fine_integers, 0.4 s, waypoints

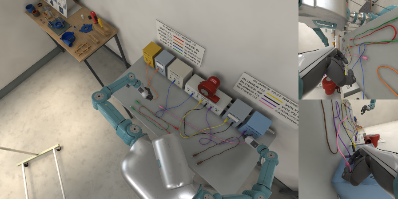R 608 -278 47, 56 17 -81, -7 99 15, 2, tips 18 34 106, 19 58 107, 7 45 62. L 381 432 138, 58 -28 -77, 43 90 0, 13, tips 17 -27 107, 17 -67 108, 7 -44 74. Base. Camera 25 -59 1358, 23 35 -91, 69 -72 -11
60773,-27790,4715,-336,25354,2266,238,1835,3407,10604,1876,5762,10724,675,4527,6181,38053,43182,13832,5337,23961,-1997,1345,1709,-2685,10685,1727,-6673,10764,659,-4388,7410,0,0,0

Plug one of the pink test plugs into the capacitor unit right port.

60897,-27844,4778,-322,25431,2267,17,1903,4963,9752,2160,4300,9775,675,4527,6284,38091,43181,13851,5339,23960,-1997,1324,1700,-2671,10690,1739,-6701,10770,659,-4393,7425,1,50,0
